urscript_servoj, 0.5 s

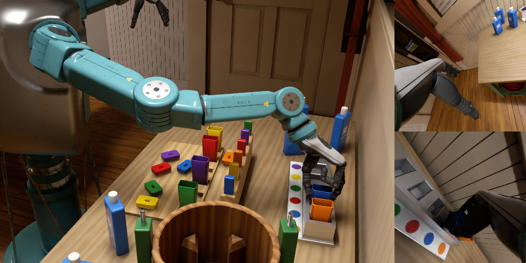R joints 81 50 -59 49 38 -64 28, 651 -595 82, -14 -25 -96, 86 -51 1, 23, tips 15 20 124, 16 72 125, 6 44 63. L joints 107 45 -52 141 84 -115 87, 398 173 304, 0 0 -100, -100 0 0, 96, tips 15 12 123, 21 -106 124, 4 -106 125. Torso joints 194. Base. Camera 184 -1203 628, 24 84 -48, 96 -27 0
servoj([1.4064, 0.8649, -1.0222, 0.8506, 0.6667, -1.1137, 0.4843]) # right
rq_move(193) # right
set_thumb([0.015, 0.020, 0.124]) # right
set_index([0.016, 0.072, 0.125]) # right
set_middle([0.006, 0.044, 0.063]) # right
servoj([1.8609, 0.7903, -0.9122, 2.4682, 1.4679, -2.0131, 1.5186]) # left
rq_move(0) # left
set_thumb([0.015, 0.012, 0.123]) # left
set_index([0.021, -0.106, 0.124]) # left
set_middle([0.004, -0.106, 0.125]) # left
set_torso([0.194])
set_base([0.000, 0.000, 0.0000])

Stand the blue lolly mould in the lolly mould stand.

servoj([1.4254, 0.8752, -1.0158, 0.8698, 0.6707, -1.1453, 0.4721]) # right
rq_move(179) # right
set_thumb([0.015, 0.016, 0.124]) # right
set_index([0.015, 0.075, 0.125]) # right
servoj([1.8617, 0.7908, -0.9111, 2.4687, 1.4697, -2.0136, 1.5191]) # left
